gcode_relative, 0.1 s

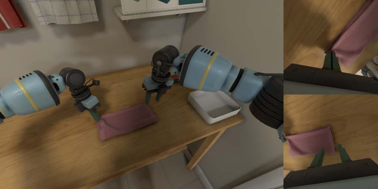R 592 -48 89, 1 16 -99, 43 -89 -14, 45. L 542 200 26, -16 -23 -96, -57 -77 28, 3. Base. Head 0 45. Camera 192 0 522, 71 0 -71, 0 -100 0

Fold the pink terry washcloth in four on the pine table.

T1 G91 G1 X0.2 Y-0.2 Z-0.5
T2 G91 G1 X-0.6 Y0.5 Z0.1 A0.0 B0.0 C0.0 S17.5
